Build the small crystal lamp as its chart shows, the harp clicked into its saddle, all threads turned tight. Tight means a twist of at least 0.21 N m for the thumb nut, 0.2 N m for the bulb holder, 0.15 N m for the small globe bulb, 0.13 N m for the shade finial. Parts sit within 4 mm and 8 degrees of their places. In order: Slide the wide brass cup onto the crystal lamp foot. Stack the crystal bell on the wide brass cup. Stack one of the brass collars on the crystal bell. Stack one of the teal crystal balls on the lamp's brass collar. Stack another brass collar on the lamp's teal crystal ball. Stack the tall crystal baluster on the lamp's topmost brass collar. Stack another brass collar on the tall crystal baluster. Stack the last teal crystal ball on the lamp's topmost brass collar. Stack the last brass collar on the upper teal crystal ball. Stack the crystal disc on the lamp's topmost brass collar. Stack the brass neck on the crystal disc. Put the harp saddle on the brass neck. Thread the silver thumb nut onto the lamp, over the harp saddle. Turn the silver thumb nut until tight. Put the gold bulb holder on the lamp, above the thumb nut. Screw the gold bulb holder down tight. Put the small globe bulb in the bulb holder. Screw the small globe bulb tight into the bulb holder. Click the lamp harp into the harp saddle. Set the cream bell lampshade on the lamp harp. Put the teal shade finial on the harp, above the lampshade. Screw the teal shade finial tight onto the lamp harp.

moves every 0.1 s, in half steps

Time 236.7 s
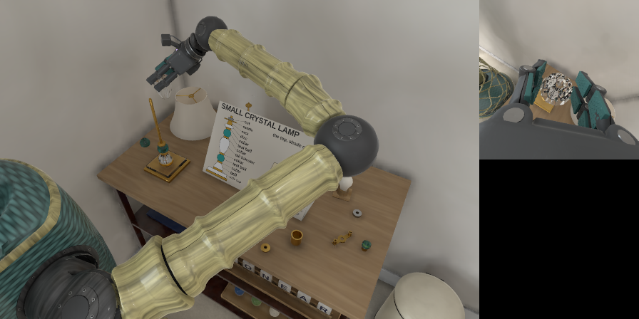C545 R434632475425565516522501598054e546605366

R445500510
R447500511
R452500509
R462504507
R479510504
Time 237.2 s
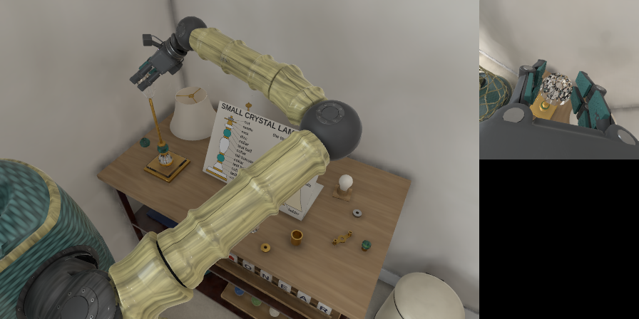C545 R422633478425565516522500598054e540602374

R495516502
R500516500
R501514498
hold
hold
